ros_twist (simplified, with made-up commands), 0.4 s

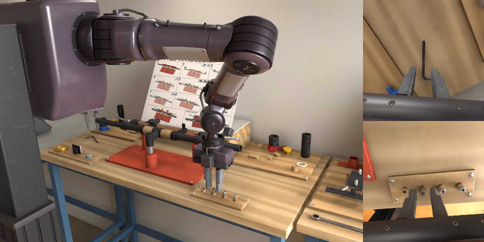R 313 -340 31, 0 0 -100, 0 -100 0, 23. L 487 367 53, -5 -7 -100, -83 56 0, 27. Base. Camera -479 -784 545, 78 54 -32, 55 -83 -5

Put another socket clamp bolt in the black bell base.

right_twist: {linear: {x: -0.001, y: 0.001, z: -0.009}, angular: {x: 0.00, y: 0.00, z: 0.00}}
right_gripper: {position: 0.023}
left_twist: {linear: {x: 0.000, y: 0.000, z: 0.000}, angular: {x: 0.00, y: 0.00, z: 0.00}}
left_gripper: {position: 0.027}
cmd_vel: {linear: {x: 0.000, y: 0.000}, angular: {z: 0.000}}
